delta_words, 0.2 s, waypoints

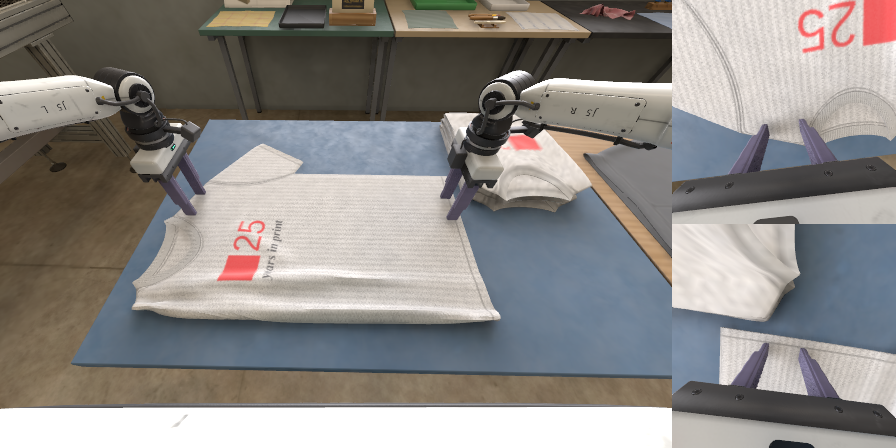R 271 463 410, 1 100 0, -2 0 -100, 56. L -341 462 424, 0 100 0, -2 0 -100, 56. Base. Head 0 53. Camera 485, 0 80 60, 100 0 0

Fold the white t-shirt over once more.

R down 2 tipaway 0 L down 2 near 1 cw 1 B500500500
